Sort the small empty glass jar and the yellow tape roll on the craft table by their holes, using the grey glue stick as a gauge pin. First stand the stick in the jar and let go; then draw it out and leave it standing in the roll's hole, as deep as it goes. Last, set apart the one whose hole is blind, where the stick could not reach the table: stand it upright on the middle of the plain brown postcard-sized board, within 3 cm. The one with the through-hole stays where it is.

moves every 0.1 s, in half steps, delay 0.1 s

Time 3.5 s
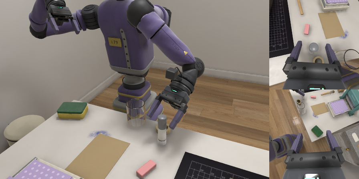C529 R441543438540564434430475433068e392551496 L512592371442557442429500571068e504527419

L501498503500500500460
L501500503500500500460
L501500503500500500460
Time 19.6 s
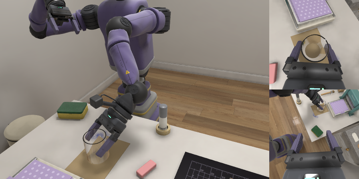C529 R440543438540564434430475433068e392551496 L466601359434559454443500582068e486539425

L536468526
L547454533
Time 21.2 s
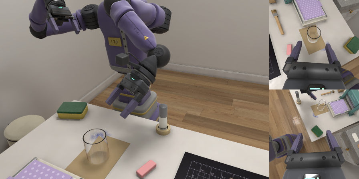C529 R440543438540564434430475433068e392551496 L482580370434559455443500582068e486521430

done
